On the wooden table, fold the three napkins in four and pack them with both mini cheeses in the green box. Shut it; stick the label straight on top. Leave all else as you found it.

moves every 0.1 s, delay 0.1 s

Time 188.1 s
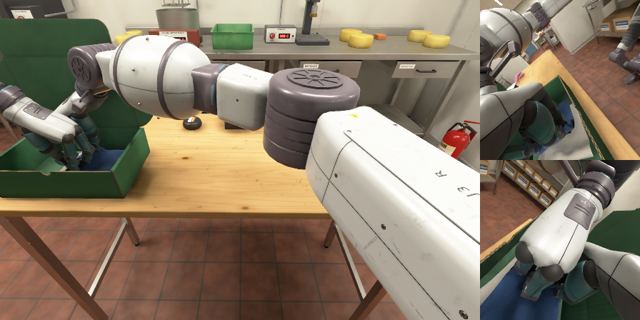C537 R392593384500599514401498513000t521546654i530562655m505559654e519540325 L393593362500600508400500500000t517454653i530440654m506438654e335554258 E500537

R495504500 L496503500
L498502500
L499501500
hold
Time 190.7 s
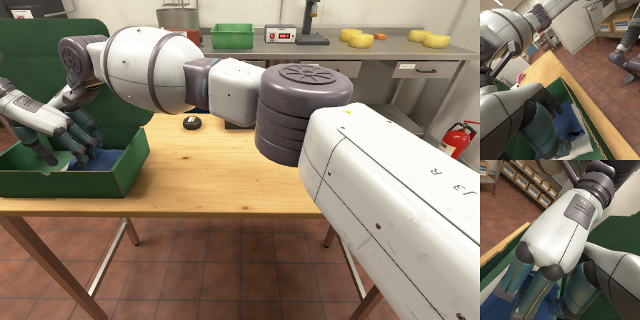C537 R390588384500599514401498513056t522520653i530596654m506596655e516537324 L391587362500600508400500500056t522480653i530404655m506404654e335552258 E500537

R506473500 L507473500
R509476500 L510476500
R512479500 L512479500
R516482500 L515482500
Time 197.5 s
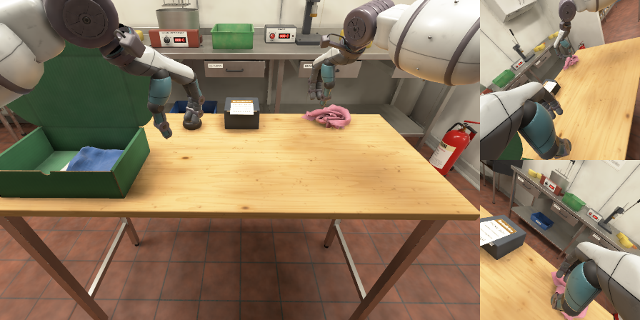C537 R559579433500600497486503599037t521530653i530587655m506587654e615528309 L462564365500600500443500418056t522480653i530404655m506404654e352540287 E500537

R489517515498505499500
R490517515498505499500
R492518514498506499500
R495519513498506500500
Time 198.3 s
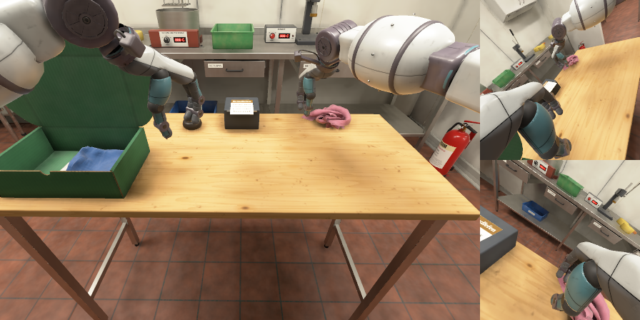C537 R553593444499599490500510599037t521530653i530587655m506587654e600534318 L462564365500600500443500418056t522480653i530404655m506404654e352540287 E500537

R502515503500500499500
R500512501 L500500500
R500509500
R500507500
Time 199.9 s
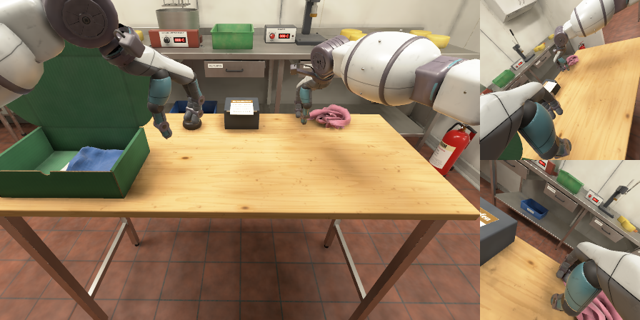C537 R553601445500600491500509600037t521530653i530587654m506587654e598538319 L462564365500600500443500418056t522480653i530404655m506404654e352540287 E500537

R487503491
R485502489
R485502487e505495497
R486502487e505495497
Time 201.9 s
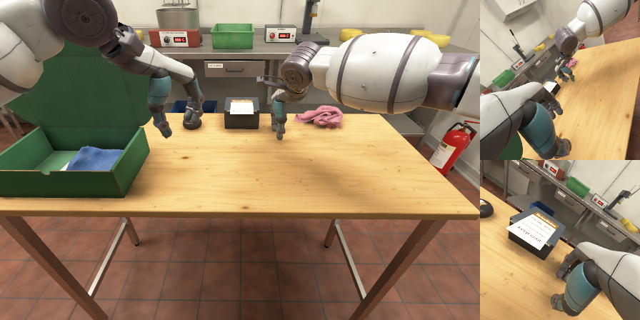C537 R527601418500600491500509600037t521529653i530586654m506587654e607532314 L462564365500600500443500418056t522480653i530404655m506404654e352540287 E500537

R496502493
R498502495
R499502498i499500501
hold
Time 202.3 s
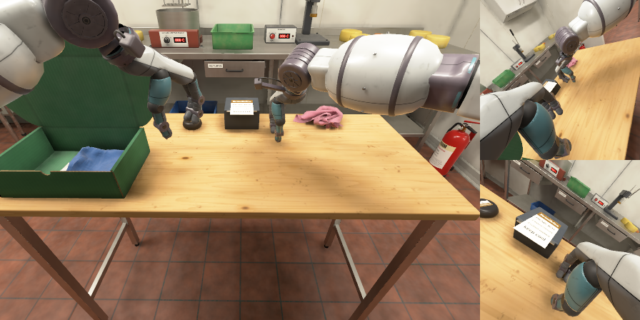C537 R526601416500600491500509600037t521529653i530587654m506587654e608532314 L462564365500600500443500418056t522480653i530404655m506404654e352540287 E500537

hold
Ri500501500
R501502500t500498500i500503500m500502500
R502498502500500500500t500494500i501507500m500506500
R504493504501500500500i501509500
R507486507502500500500
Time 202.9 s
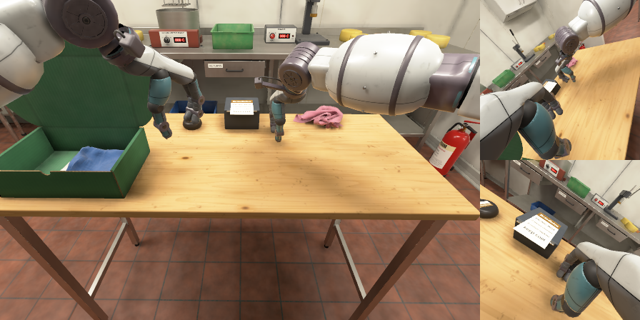C537 R527600417500600491500509600044t521526653i530591655m506590654e608532314 L462564365500600500443500418056t522480653i530404655m506404654e352540287 E500537

R510482509502500500500i500501500
R514481512503500500500
R517483515503500500500e503493498
R520486517502500500500e502493498
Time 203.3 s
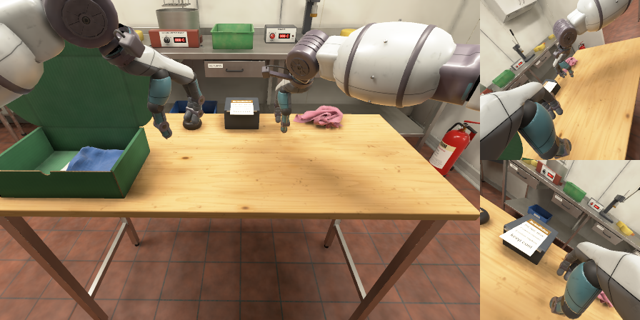C537 R531593421500600495500505600049t521524653i530594655m506593654e609531313 L462564365500600500443500418056t522480653i530404655m506404654e352540287 E500537

R521488518502500500500
R523489519502500500500
R525492519502500500500
R527493520
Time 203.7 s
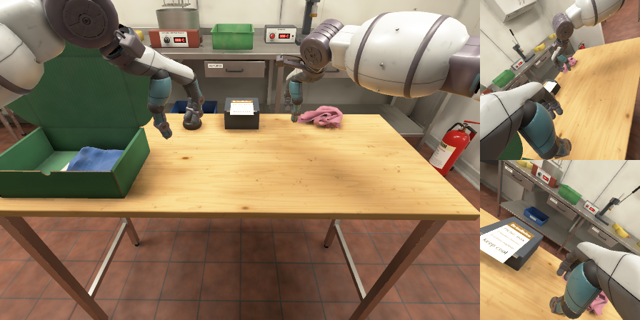C537 R541588429500600497500503600049t521524653i530593655m506593654e610529312 L462564365500600500443500418056t522480653i530404655m506404654e352540287 E500537

R527494520502500500500
R525495519e498499502
R522497516e498499501
R517498512e498499501
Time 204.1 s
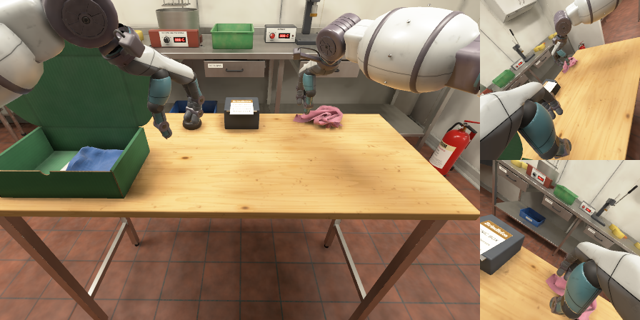C537 R552586438500600498500502600049t521524653i530593655m506593654e610529312 L462564365500600500443500418056t522480653i530404655m506404654e352540287 E500537

R512499509502500500500e501501499
R506500505
hold
hold
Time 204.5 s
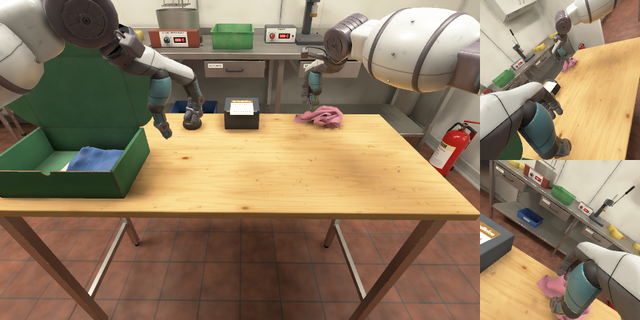C537 R556586441500600500500500600049t521524653i530593655m506593654e609530312 L462564365500600500443500418056t522480653i530404655m506404654e352540287 E500537

hold
R499500501t500503501i500496500m500497500
R499500502500499500500t500504501i500495500m500495500
R497500503500498500500t500505500i500495500
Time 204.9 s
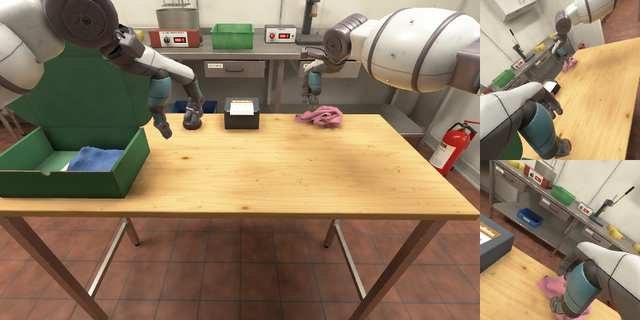C537 R556586441500600500500500600046t521525653i530591655m506591654e609530312 L462564365500600500443500418056t522480653i530404655m506404654e352540287 E500537

R496500503500497500500m500499500
R496501504500497500500t501513497i500492498m500496499
R496502504500496500500t500501500i500498500m500499500
R495503504500495500500t501507499i500494499m500497499
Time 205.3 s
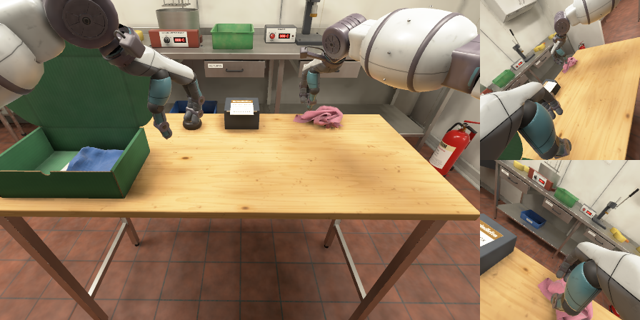C537 R555586443500600500495500600031t522534652i530584654m506587654e608531313 L462564365500600500443500418056t522480653i530404655m506404654e352540287 E500537

R495503505500495500500t500495502i500503501m500501501
R495503506500495500500t500496501
R494504506500494500500
R494505506500494500500
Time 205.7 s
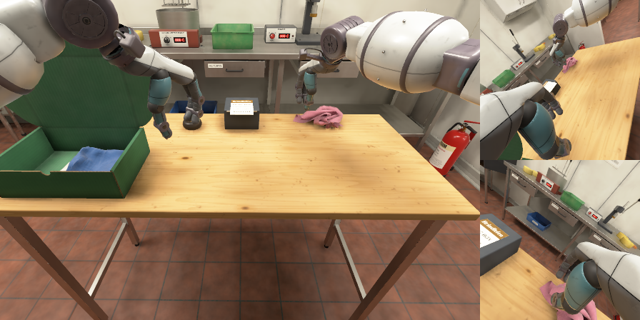C537 R552587445500600500486500599036t521530653i530586655m506587655e604533316 L462564365500600500443500418056t522480653i530404655m506404654e352540287 E500537

R494507506500493500500
R496508505500493500500
R496508504501493500500
R497508504501493500500
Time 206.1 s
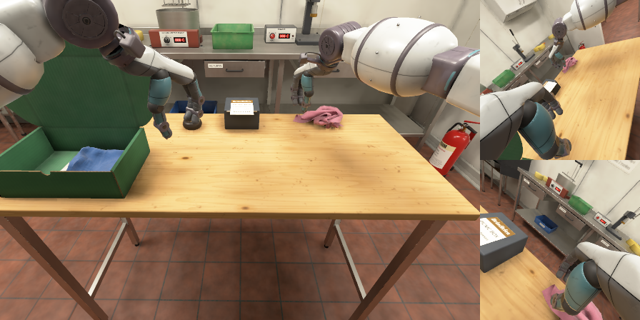C537 R550590447500600500477500597037t521529653i530586655m506587655e601536317 L462564365500600500443500418056t522480653i530404655m506404654e352540287 E500537

R498509504500493500500
R498509503500494500500
R499509502500495500500
R500510501500497500500
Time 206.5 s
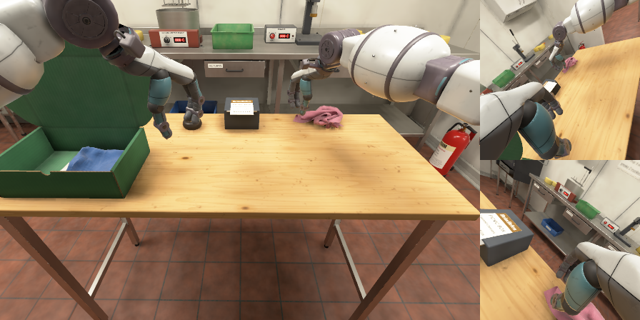C537 R549594449500600500468500595037t521529653i530586655m506587655e599539318 L462564365500600500443500418056t522480653i530404655m506404654e352540287 E500537

R500511501
R500511501e499502501
R500511501
R500510501
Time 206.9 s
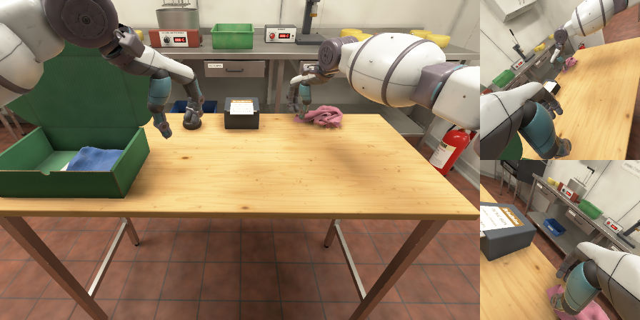C537 R549598449500600500466500594037t521529653i530586655m506587655e598541319 L462564365500600500443500418056t522480653i530404655m506404654e352540287 E500537

R500509500
R500507500
R500505500
R500503500
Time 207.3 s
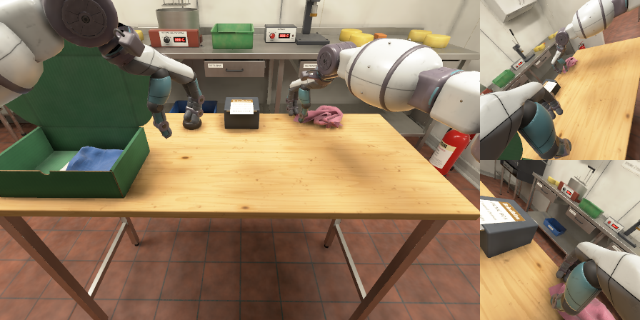C537 R549601449500600500466500594037t521529653i530586655m506587655e598543319 L462564365500600500443500418056t522480653i530404655m506404654e352540287 E500537

hold
hold
Rt500504500i500496500m500496500
Rt500506500i500495500m500494500
Ri500495500
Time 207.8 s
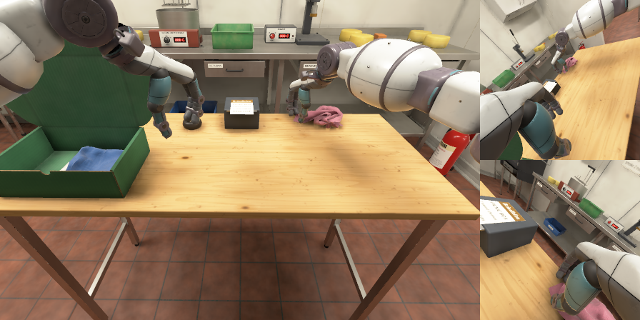C537 R549601449500600500466500594033t521531654i530583655m506584655e598543319 L462564365500600500443500418056t522480653i530404655m506404654e352540287 E500537

Rt500506500i500495500m500494500
Rt500505500i500495500m500494500
Rt500506500i500495500m500494500
Rt500507500i500495500m500494500
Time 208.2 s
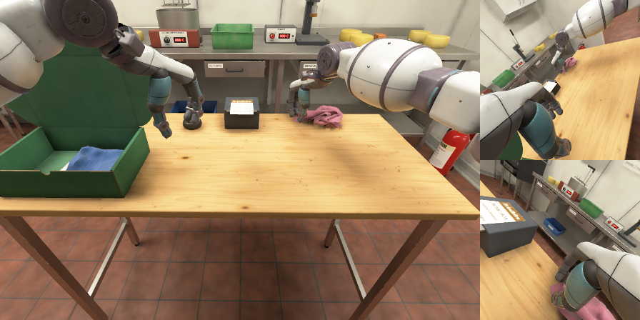C537 R549601449500600500466500594022t521535654i530577655m506577655e598543319 L462564365500600500443500418056t522480653i530404655m506404654e352540287 E500537

Rt500507500i500495500m500494500
Rt500508499i500494500m500494500
Rt500508499i500494500m500494500
Rt500508499i500494500m500494500
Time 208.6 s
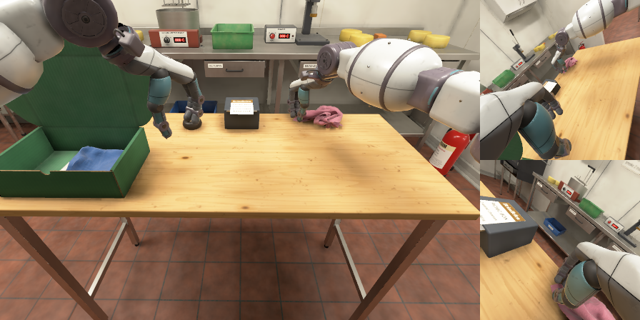C537 R549601449500600500466500594010t521541654i530572655m506570655e598543319 L462564365500600500443500418056t522480653i530404655m506404654e352540287 E500537

Ri500494500m500494500
Rt501506500i500494500m500494500
Rt501506499i500493499m500494499
Rt500507499
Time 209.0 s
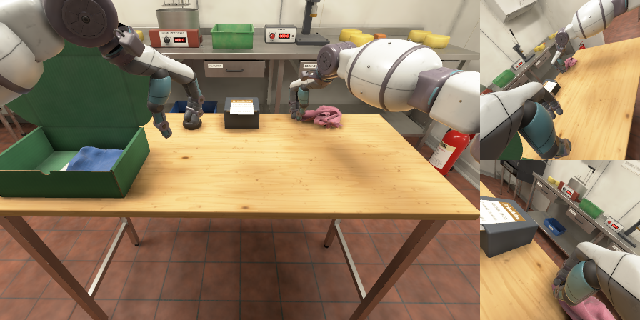C537 R549601449500600500466500594000t521546654i530565655m506563655e598543319 L462564365500600500443500418056t522480653i530404655m506404654e352540287 E500537

Rt500507499
hold
Rt500508499
Rt501510497i500495498m500496498
Rt502522492i499486495m501492496
Rt504533486i498479491m501488494
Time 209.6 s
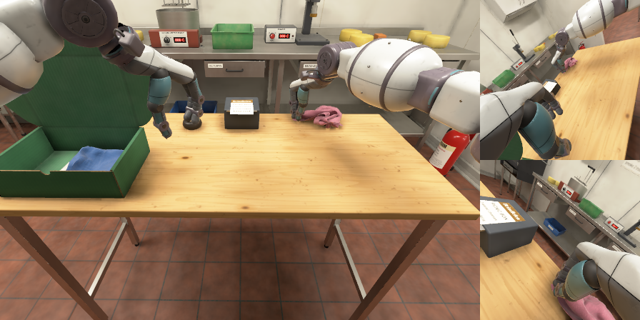C537 R549601449500600500466500594000t521548654i530562655m506562655e598543319 L462564365500600500443500418056t522480653i530404655m506404654e352540287 E500537

Rt504536483i498477489m501487493
Rt504535484
hold
Rm503490494
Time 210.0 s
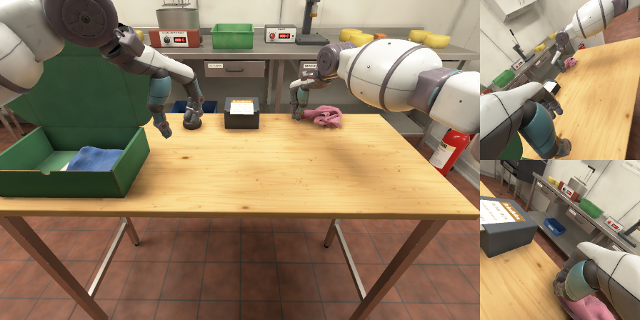C537 R549601449500600500466500594000t521550654i530561654m503560654e598543319 L462564365500600500443500418056t522480653i530404655m506404654e352540287 E500537

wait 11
R501500500
R501496499
R501491498
R501487497
R501484496
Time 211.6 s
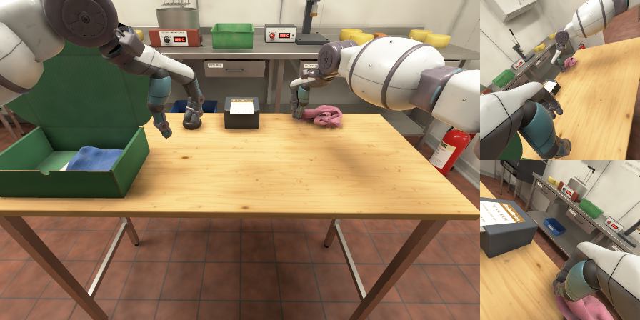C537 R549600448500600500466500594000t521551654i530561654m503560654e599542318 L462564365500600500443500418056t522480653i530404655m506404654e352540286 E500537

R501482494
R501482493e508488496
R501482491e510487494
R500482490
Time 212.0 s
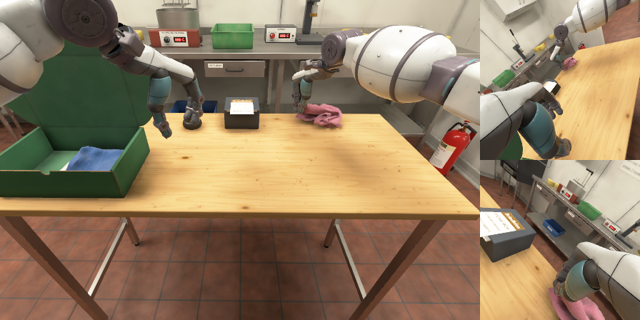C537 R550592446500600500466500594000t521551654i530561654m503560654e602538317 L462564365500600500443500418056t522480653i530404655m506404654e352540287 E500537

R500482488
R500483487
R500483486
R501485484
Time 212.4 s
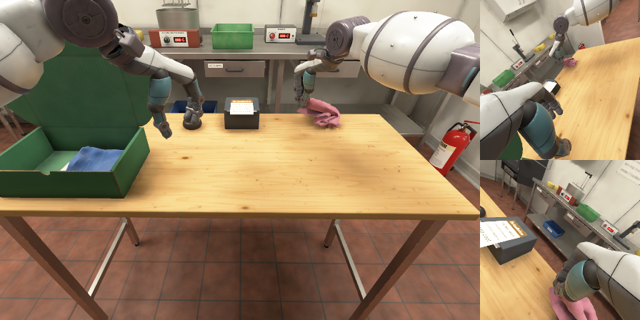C537 R550584441500600500466500594000t521551654i530561654m503560654e609533313 L462564365500600500443500418056t522480653i530404655m506404654e352540287 E500537

R501485483
R501485482
R500486481e514489490
R500488480
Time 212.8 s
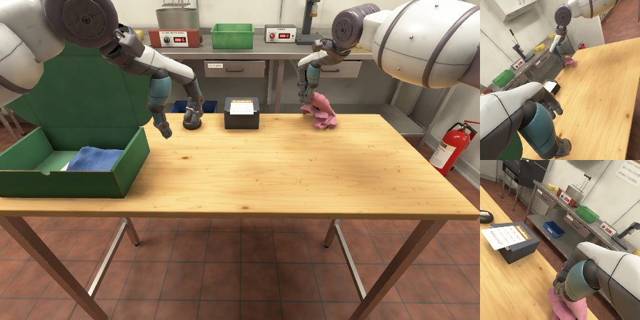C537 R550578434500600501466500594000t521551654i530561654m503560654e614531310 L462564365500600500443500418056t522480653i530404655m506404654e352540287 E500537

R500488480
R500491483
R500493485
R500495489
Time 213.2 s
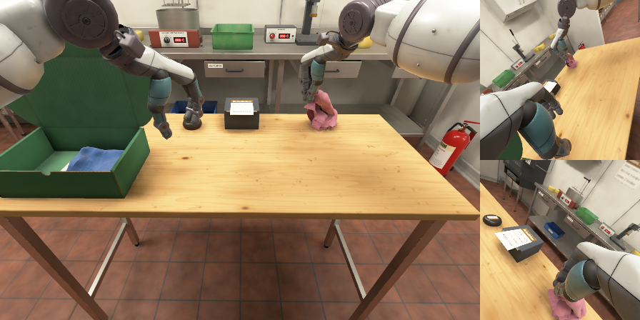C537 R550574426500600501466499594000t521551654i530561654m503560654e620528305 L462564365500600500443500418056t522480653i530404655m506404654e352540287 E500537

R500496492
R500498496
hold
R500500500
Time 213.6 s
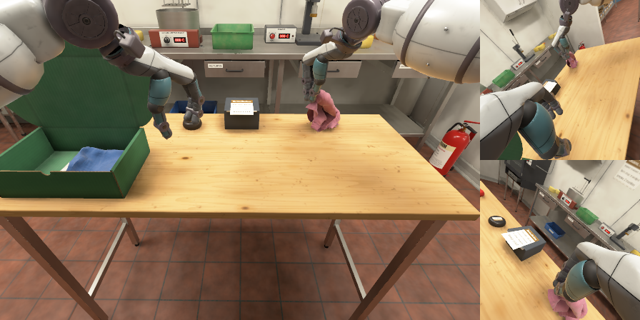C537 R550572422500600500466500594000t521551654i530561654m503560654e622528303 L462564365500600500443500418056t522480653i530404655m506404654e352540287 E500537

hold
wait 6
R500497498500500501500
R500493497500500502500
R500488495501500503500
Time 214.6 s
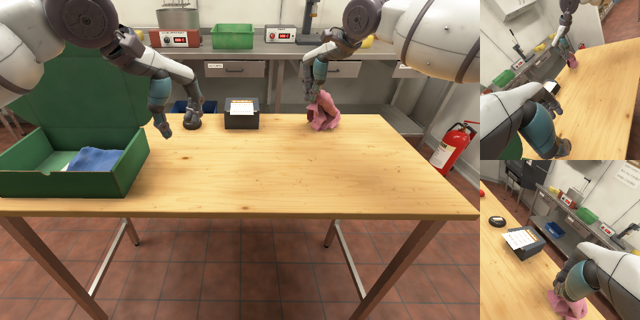C537 R550572422499600500466500594000t521551654i530561654m503560654e623528303 L462564365500600500443500418056t522480653i530404655m506404654e352540287 E500537

R499485493501500504500e507496494
R499481491500500506500e509494491
R498478490500500507500
R498474489501501507500
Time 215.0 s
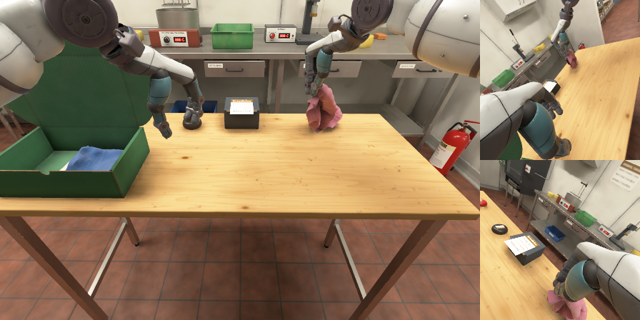C537 R549565419493600501466497594000t521551654i530561654m503560654e626526300 L462564365500600500443500418056t522480653i530404655m506404654e352540287 E500537

R498474487501501508500
R497471487501500509500
R497471486501500509500e512496489
R496472485501501509500e511495488
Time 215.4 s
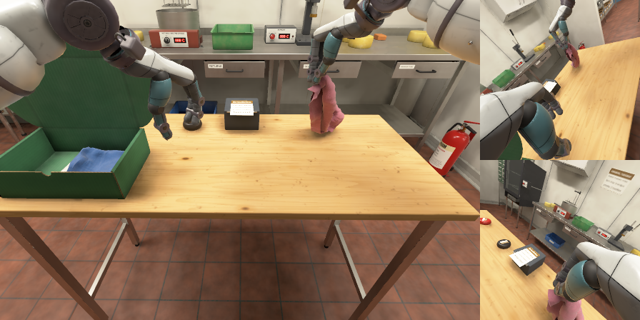C537 R547553414480598503468491594000t521551654i530561654m503560654e631525295 L462565365500600500443500418056t522480653i530404655m506404654e352540287 E500537

R497471485501501509500e511496488
R495471485501500509500
R495472486501499508500
R495473486501499508500
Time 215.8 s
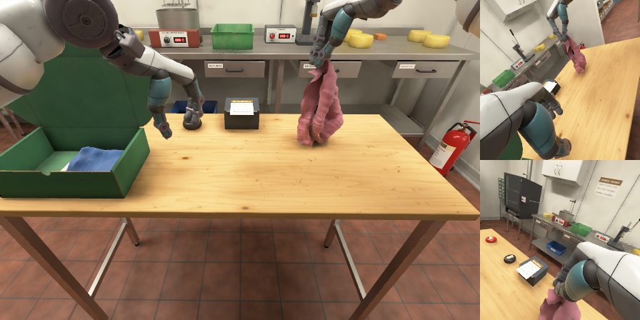C537 R546541408469595505471485594000t521551654i530561654m503560654e635524291 L462564365500600500443500418056t522480653i530404655m506404654e352540287 E500537

R494473485501499508500
R494473484501498507500e507496491
R493473485501498507500e506496492
R492472485501498508500e506497492
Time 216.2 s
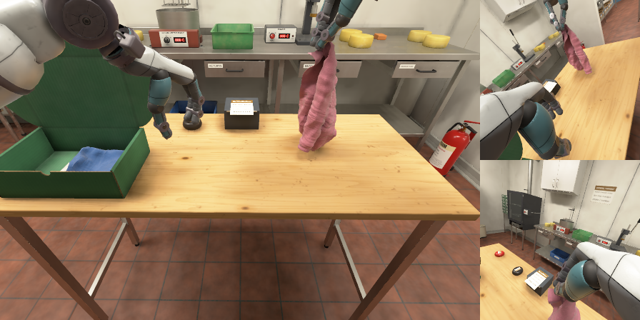C537 R542528401458590506471480593000t521551653i530561654m503560654e639522287 L462564365500600500443500418056t522480653i530404655m506404654e352540287 E500537

R491474484501498508500
R491475484501499507500
R491475485501499507500
R491477486500498507500
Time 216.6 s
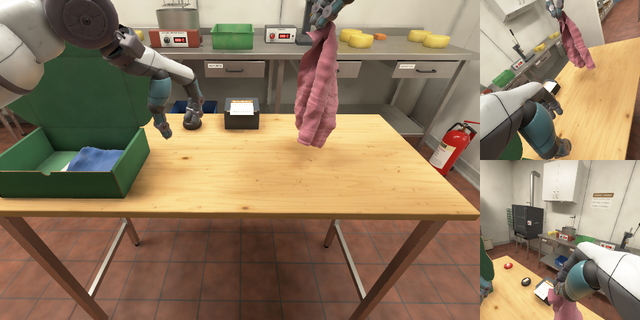C537 R538517395449586507471475593000t521551653i530561654m503560654e640522285 L462565365500600500443500418056t522480653i530404655m506404654e352540287 E500537

R492480487500498506500
R493484490501499505500
R494486492501499504500
R496490493500499503500e501497498
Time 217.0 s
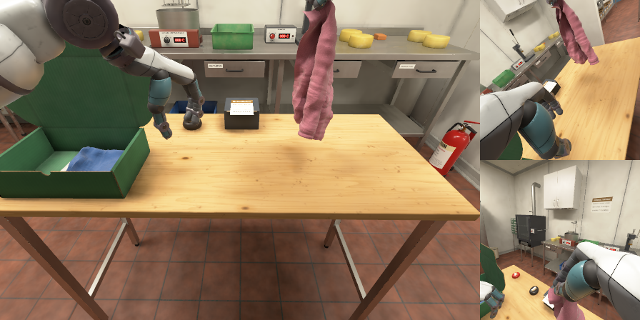C537 R534508389441581507472471592000t521551653i530561655m503560654e641522283 L462565365500600500443500418056t522480653i530404655m506404654e352540287 E500537

R497493495500499503500e502495496
R498496497e501498498
Re500500500
hold
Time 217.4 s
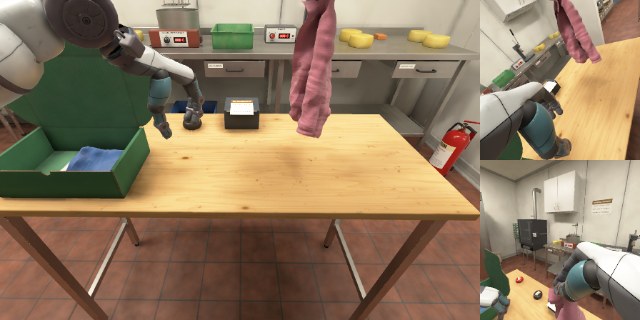C537 R533504387439579507472470591000t521551653i530561654m503560654e642520282 L462564365500600500443500418056t522480653i530404655m506404654e352540287 E500537

hold
hold
hold
hold
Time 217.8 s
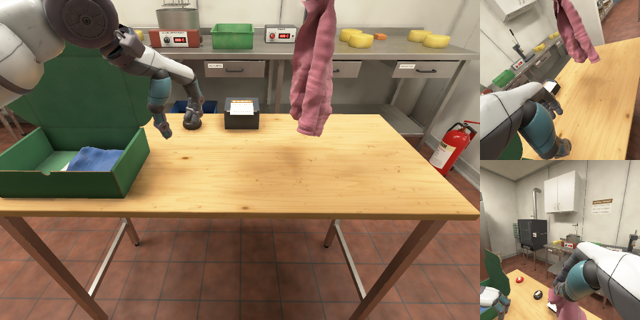C537 R533505387439579506472471591000t521551653i530561654m503560654e642520282 L462564365500600500443500418056t522480653i530404655m506404654e352540287 E500537

hold
hold
hold
hold
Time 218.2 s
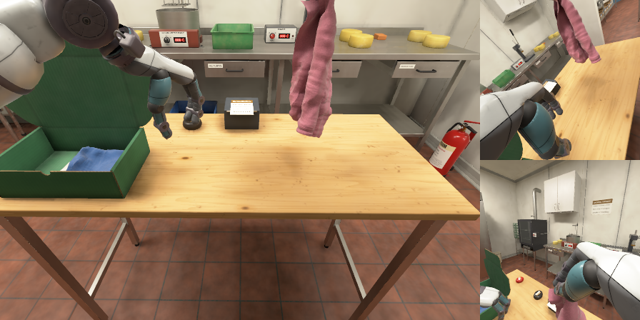C537 R533505387439579506472471591000t521551653i530561654m503560654e642520282 L462564365500600500443500418056t522480653i530404655m506404654e352540287 E500537

hold
hold
hold
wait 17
L501500501500499499500
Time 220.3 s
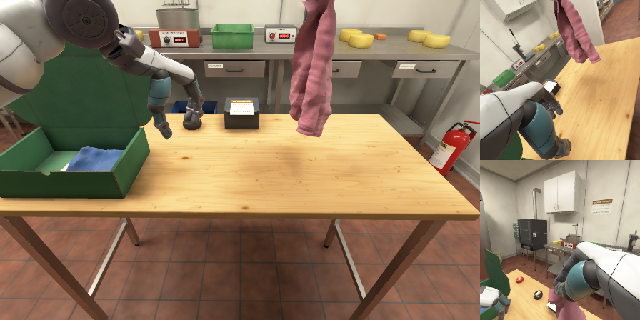C537 R533505387439579506472471591000t521551653i530561654m503560654e642520282 L462564365500600500443500418056t522480653i530404655m506404654e352540287 E500537

L503499501499499498500
L505499502498498496500
L507499503498497495500
L508499503498497494500
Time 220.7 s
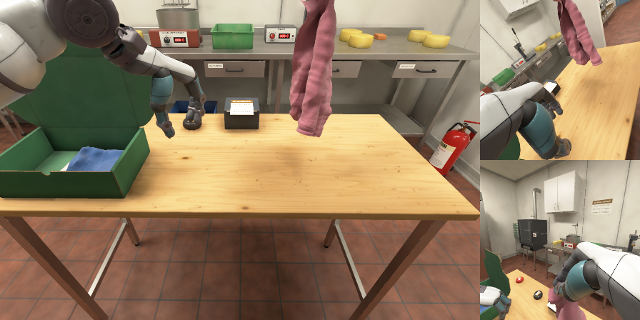C537 R533505387439579506472470591000t521551653i530561654m503560654e642520282 L464564365504600498445501416056t522480653i530404655m506404654e352540287 E500537

L509498504498497492500
L511497504497496491500
L512497505496495490500
L513498505496495490500
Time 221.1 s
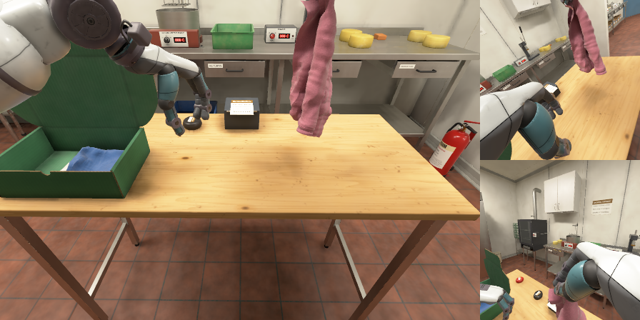C537 R533505387439579506472470591000t521551653i530561654m503560654e642520282 L469563367516599495450503413056t522480653i530404655m506404654e353542288 E500537

L514498505497495489500
L514498505497495489500e501505501
L513498505496495489500
L513498505496495489500
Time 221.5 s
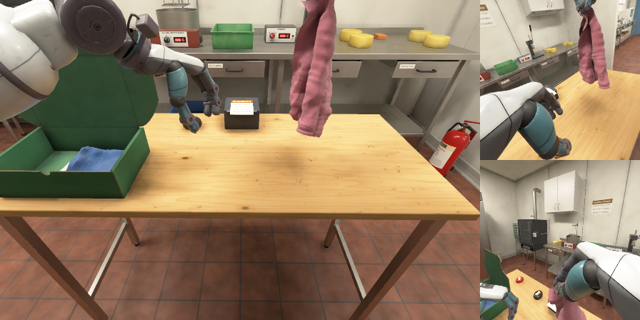C537 R533505387439579506472471591000t521551653i530561654m503560654e642520282 L475562369532594491458506410056t522480653i530404655m506404654e354545289 E500537

L513498506496495489500
L514499506496495489500
L514499505496495489500
L514498504497495489500
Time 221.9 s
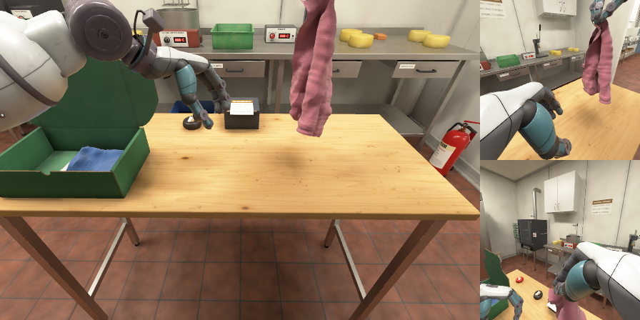C537 R533505387439579506472470591000t521551653i530561654m503560654e642520282 L482561371547587488466506406056t522480653i530404655m506404654e356549290 E500537

L514498504497494489500
L514499505496494489500
L514499505496495489500
L514499505496495489500e503507502
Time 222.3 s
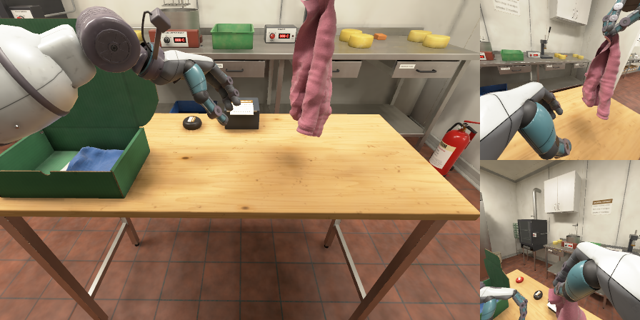C537 R533505387439579506472470591000t521551653i530561654m503560654e642520282 L489560373562578488474505403056t522480653i530404655m506404654e357553291 E500537

L514498504496495489500
L513498504497495490500
L513499504497495490500
L512499504497496491500
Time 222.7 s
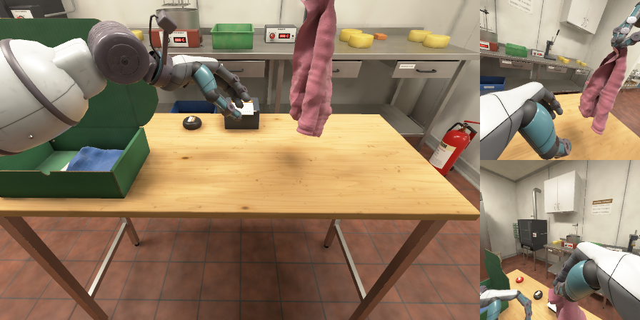C537 R533504387439579506472470591000t521551653i530561654m503560654e642520282 L495558375574567489482503402056t522480653i530404655m506404654e359556292 E500537

L511500503497496492500
L509500502497496493500
L508499502498497494500
L506500502499498495500
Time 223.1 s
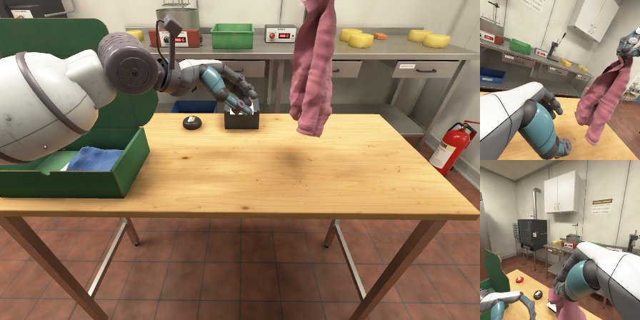C537 R533505387439579506472470591000t521551653i530561654m503560654e642520282 L500557377582557491489500401056t522480653i530404655m506404654e361561294 E500537

L504500502499499497500
hold
hold
hold
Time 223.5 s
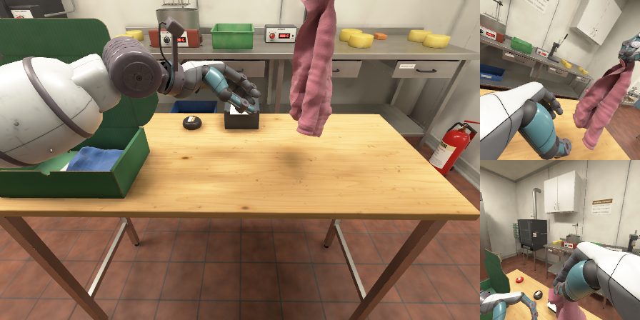C537 R533505387439579506472470591000t521551653i530561654m503560654e642520282 L501557377583554491490500401056t522480653i530404655m506404654e362562294 E500537

R501501505 L499500499
R503502510500500499500
R504503515 L498500500500500502500
R505503518 L497500500
R505504520501501500500 L496499499501501503500
